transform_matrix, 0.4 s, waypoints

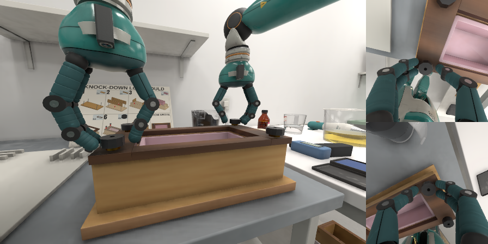R 559 -95 132, 2 -2 -100, -6 -100 2, 34, tips 0 -26 145, 12 25 146, -12 26 147. L 348 124 130, -1 1 -100, 55 -84 -1, 34, tips 0 26 146, 12 -25 147, -12 -25 146. Base. Head 7 9. Camera 196 11 173, 98 11 -15, 12 -99 0
right matrix: 0.998 -0.056 0.023 0.559 -0.056 -0.998 -0.019 -0.095 0.024 0.017 -1.000 0.132; gripper: 0.034; thumb: 0.000 -0.026 0.145; index: 0.012 0.025 0.146; middle: -0.012 0.026 0.147
left matrix: 0.838 0.546 -0.011 0.348 0.546 -0.838 0.010 0.124 -0.004 -0.014 -1.000 0.130; gripper: 0.034; thumb: 0.000 0.026 0.146; index: 0.012 -0.025 0.147; middle: -0.012 -0.025 0.146
base: 0.000 0.000 0.000
head: 0.116 0.150

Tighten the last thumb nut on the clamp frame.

right matrix: 0.629 0.777 0.028 0.557 0.777 -0.629 -0.010 -0.095 0.010 0.028 -1.000 0.131; thumb: 0.000 -0.025 0.145
left matrix: 0.046 0.999 -0.010 0.350 0.999 -0.046 0.002 0.126 0.002 -0.010 -1.000 0.131; thumb: 0.000 0.025 0.145; index: 0.012 -0.024 0.147; middle: -0.012 -0.024 0.146
head: 0.114 0.150
